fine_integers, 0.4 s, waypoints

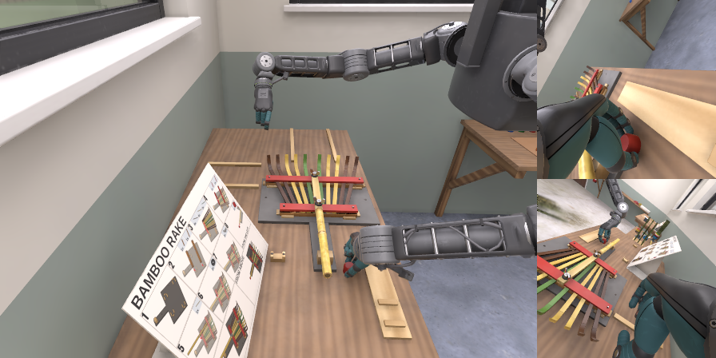R 665 -152 180, 0 0 -100, 0 100 0, 25, tips 16 19 106, 16 75 108, 6 43 74, -10 40 66. L 430 343 6, 32 -12 -94, 35 94 0, 27, tips 15 -24 124, 24 -66 125, 6 -66 125, -10 -40 66. Base. Camera 621 937 650, 3 -84 -54, -100 -4 0
66538,-15241,18026,-35,-31380,41,2464,1588,1928,10646,1633,7465,10801,640,4318,7446,-1016,4012,6595,42973,34343,614,4957,27584,-838,2701,1500,-2413,12419,2364,-6631,12537,646,-6598,12543,-991,-4047,6597,0,0,0

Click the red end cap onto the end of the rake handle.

66539,-15243,18030,-37,-31380,41,2476,1595,1909,10644,1635,7472,10799,641,4319,7456,-1018,4011,6605,42967,34338,616,4956,27584,-836,874,1691,-4088,12058,2282,-5772,12371,551,-5732,12290,-991,-4047,6297,19,0,1
